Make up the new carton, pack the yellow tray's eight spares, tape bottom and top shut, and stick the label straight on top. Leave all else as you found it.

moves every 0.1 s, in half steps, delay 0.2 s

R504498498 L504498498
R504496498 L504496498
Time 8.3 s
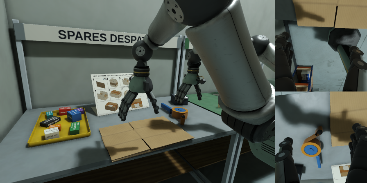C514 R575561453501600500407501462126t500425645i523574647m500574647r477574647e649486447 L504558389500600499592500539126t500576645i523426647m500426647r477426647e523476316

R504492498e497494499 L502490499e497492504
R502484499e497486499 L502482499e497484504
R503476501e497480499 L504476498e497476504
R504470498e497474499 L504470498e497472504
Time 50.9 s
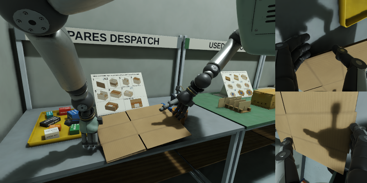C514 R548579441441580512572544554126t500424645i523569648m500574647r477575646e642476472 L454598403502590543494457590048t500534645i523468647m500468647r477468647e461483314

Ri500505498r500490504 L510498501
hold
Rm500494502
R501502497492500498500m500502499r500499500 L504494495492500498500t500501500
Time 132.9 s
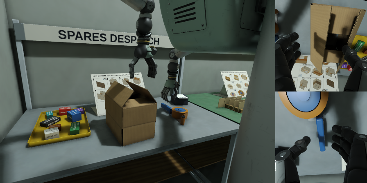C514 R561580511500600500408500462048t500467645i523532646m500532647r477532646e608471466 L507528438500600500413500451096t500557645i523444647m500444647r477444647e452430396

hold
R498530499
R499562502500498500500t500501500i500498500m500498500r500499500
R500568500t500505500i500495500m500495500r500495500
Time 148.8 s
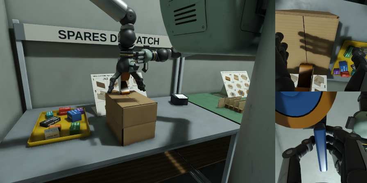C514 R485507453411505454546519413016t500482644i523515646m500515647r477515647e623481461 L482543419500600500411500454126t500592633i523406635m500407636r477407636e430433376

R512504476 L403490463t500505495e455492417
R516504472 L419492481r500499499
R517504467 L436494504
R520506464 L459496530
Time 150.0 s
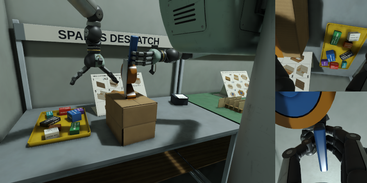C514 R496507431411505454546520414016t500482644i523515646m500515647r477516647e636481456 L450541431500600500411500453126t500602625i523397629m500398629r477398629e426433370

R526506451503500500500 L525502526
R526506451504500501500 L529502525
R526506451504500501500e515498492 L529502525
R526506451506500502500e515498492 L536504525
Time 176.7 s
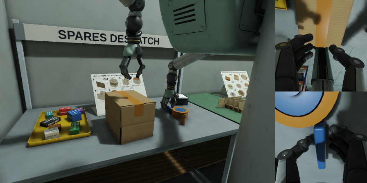C514 R561599512500600501411500455038t500471645i523527646m500526647r477527647e600488461 L495528432500600500589500545035t500527645i523474647m500474646r477475646e447419387

R500426494
R501402496500500500500
R501398496
R500398494
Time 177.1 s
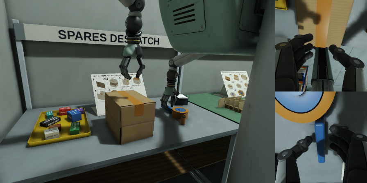C514 R561589512500600501411500455038t500471645i523527646m500526647r477527647e607482463 L495528432500600500589500545035t500527645i523474647m500474646r477475646e447419387

R498402496
R497428497
R500470497
hold
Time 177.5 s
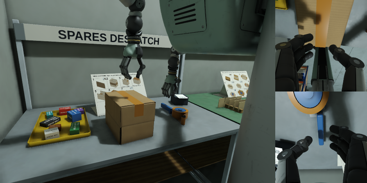C514 R561568512500600501411500455038t500471645i523527646m500527647r477527647e613473465 L495528432500600500589500545035t500527645i523474647m500474646r477475646e447419387

hold
hold
B503505498
B509516495
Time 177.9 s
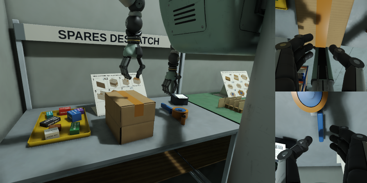C514 R561567512500600500411500455038t500471645i523527646m500527647r477527647e613473465 L495528432500600500589500545035t500527645i523474647m500474646r477475646e447419387

B513526493
B513526493
B508516496
hold
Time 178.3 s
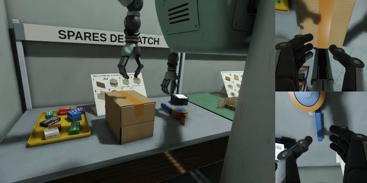C514 R556567512500600500410500457038t500471645i523527646m500527647r477527647e605473464 L488528433499600500590501544035t500527645i523474647m500474646r477475646e437419388

hold
hold
hold
hold
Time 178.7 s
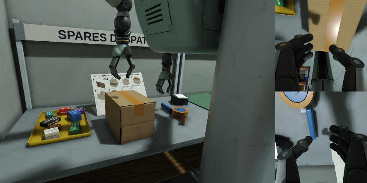C514 R553566511500600501410500457038t500471645i523527646m500527647r477527647e605473463 L485528433500600500590500544035t500527645i523474647m500474646r477475646e437418389

hold
hold
hold
hold
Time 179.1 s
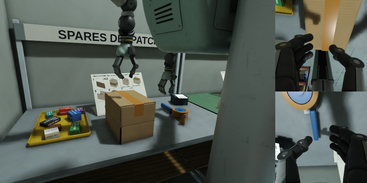C514 R553567512500600500410500457038t500471645i523527646m500527647r477527647e604473464 L485529433500600500590500544035t500527645i523474647m500474646r477475646e436419389

R505498497 L505496497
R500496497
R497496497e493506502 Le500506497
Re496510502 Le501510496
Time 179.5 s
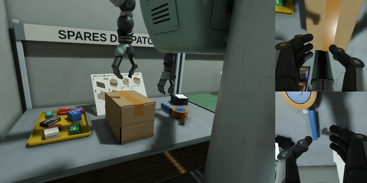C514 R554567512500600500410500457038t500471645i523527646m500527647r477527647e604473464 L486528433500600500590500544035t500527645i523474647m500474646r477475646e436419389

R498496496e497514503 Le501512493
Re497516503 Le502514491
Re499520504 Le500518490
Re497522503 Le502518488
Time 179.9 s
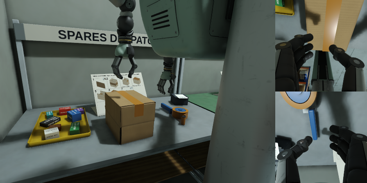C514 R553566512500600500410500457038t500471645i523527646m500527647r477527647e605475464 L485529433500600500590500544035t500527645i523474647m500474646r477475646e436421387

Re497522503 Le502518488
Re496516505 Le502518488
R498498496e496508505 Le503518490
Re496504505 Le503516493
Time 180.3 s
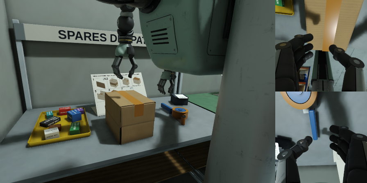C514 R553566512500600501410500457038t500471645i523527646m500527647r477527647e607480465 L485528433500600500590500544035t500527645i523474647m500474646r477475646e437424384

Re495502503 Le502514494
L501500496
hold
R498500496
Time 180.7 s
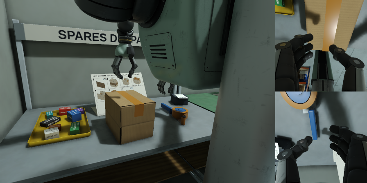C514 R553566512500600501410500457038t500471645i523527646m500527647r477527647e607480465 L485528433500600500590500544035t500527645i523474647m500474646r477475646e437427382

hold
hold
R498496493500494503500m500499500 L497500497503500497500
R489486478495464516500t500502500i500499500r500499500e520474498 L487502494508500484500
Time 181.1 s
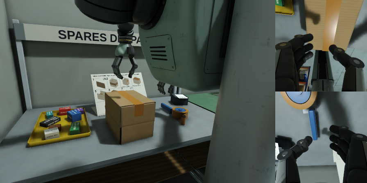C514 R553566512500600500410500457038t500471645i523527646m500527647r477527647e607480465 L485528433500600500590500544035t500527645i523474647m500474646r477475646e437427382

R481476464490434531500t500505499i500498500m500497500r500497500e539454493 L475504490514500470500
R475468454494420539500t500501500i500499500m500500499r500499500e550464489 L466506488519500464500
R475468451499418543500m500501500e550486486 L464506487519500464500
R475468454505420548500 L469504490519500464500
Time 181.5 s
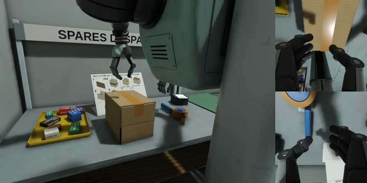C514 R550564507485599493430485430034t500473645i523526646m500525647r477526647e616474463 L482530433515599507589484543035t500527645i523474647m500474646r477475646e422434370

R480474455508422550500 L471510492519500464500
R478474457514424553500 L469508493519498464500
R476474457520428555500 L471508492517500463500
R477474455523432557500 L469508490519500461500
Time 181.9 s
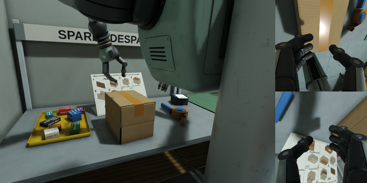C514 R544557497459589480489474404036t500473645i523526646m500526647r477526647e627474459 L475531431540589521580455539035t500527645i523474647m500474646r477475646e406447351

R478474454527436558500 L469508490520500462500
R477474453534440563500 L469510493520500462500
R477474455537444566500 L471510494519500464500
R478476457539450566500 L472510493519500464500
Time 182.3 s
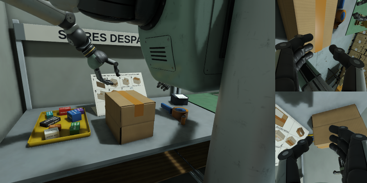C514 R538552487437571469545500411036t500473645i523526646m500526647r477526647e636477454 L469533430564570532563429531035t500527645i523474647m500474646r477475646e400462333

R477476455544456567500 L471510492517500463500
R475476454547460569500 L471510492517500463500
R475476454549466570500 L471510492519500464500
R475476454550472572500 L471510492519500464500
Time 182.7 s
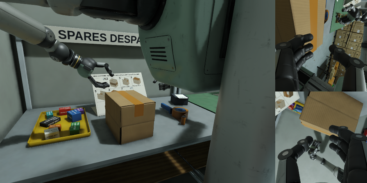C514 R532546477421546460560552440036t500473645i523526646m500526647r477526647e641482450 L463535429580545540541411520035t500527645i523474647m500474646r477475646e399472325

R477478455552478573500 L472510493517500463500
R478484457553486574500 L474516494519500461500
R479496460551492570500 L478526495518500465500
R481526469532496546500 L490548497510500478500
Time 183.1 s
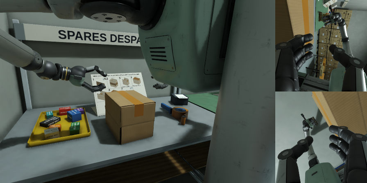C514 R526540468412516455528594480036t500473645i523526646m500526647r477526647e643489448 L457536428588516544514401507035t500527645i523474647m500474646r477475646e400482324

R485560480514498521500 L500572500506498489500
R489584491 L507586503
R489598494 L512596504
R491602492 L512600504
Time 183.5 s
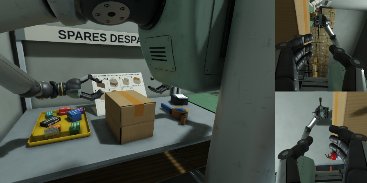C514 R523548462411500454500600500036t500473645i523526646m500526647r477526647e637500449 L455549428589500545500400499035t500527645i523474647m500474646r477475646e402495330

R493594492 L510594503
R497556495 L507556501
R500516497 L504516498
R501500498 L501498498499500502500
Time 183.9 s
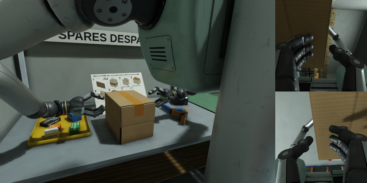C514 R521569461411500454500600500036t500473645i523526646m500526647r477526647e629510449 L457569429589499545500400500035t500527645i523474647m500474646r477474646e408508337

hold
L500498500500500500500
hold
hold
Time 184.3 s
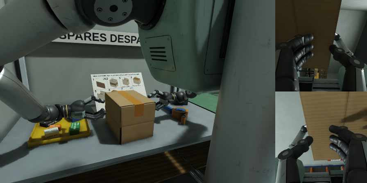C514 R521570461411500454500600500036t500473645i523526646m500526647r477526647e628510449 L457570429589500545500400500035t500527645i523474647m500474646r477475646e408508338

hold
hold
R503496497 L503496497
R504496498 L503496497
R503498500 L503496497
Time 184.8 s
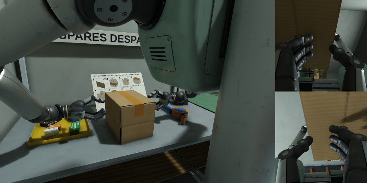C514 R521570461411500454500600500036t500473645i523526646m500526647r477526647e629510449 L457570429589500545500400500035t500527645i523474647m500474646r477475646e408508337

hold
hold
hold
R486498489 L515498507
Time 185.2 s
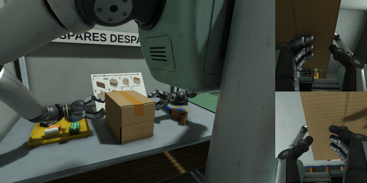C514 R521570461411500454500600500036t500473645i523526646m500526647r477526647e629510449 L458569429589500545500400500035t500527645i523474647m500474646r477475646e407507337

R471498482500502500500 L530498514
R464498481 L536498519500502500500
R468498482 L533500516
R480498486 L522500510
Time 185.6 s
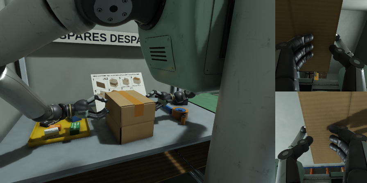C514 R516570459411500455500600500036t500473645i523526646m500526647r477526647e627511449 L462569432589500545500400500035t500527645i523474647m500474646r477475646e408508340

hold
Ri500501500
hold
R495494496497500500500 L507492501498502499500r500499501
R496472499484500492500 L505470504484502492500i500498501m500499501
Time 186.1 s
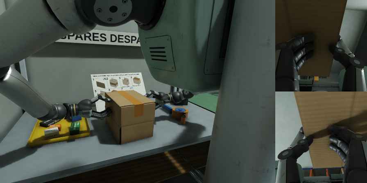C514 R514570457411501455501600500036t500473645i523526646m500526646r477525646e626511449 L464570433589500545500400500035t500527645i523475646m500475646r477475646e408508341

R493448502469500485500r500502500 L502448507468500482500t500501501
R493442502461500481500r500502501 L502442507461500478500
R494448501458500482500 L505448507461502478500m500499500
R495456503458500482500 L505456507461502478500
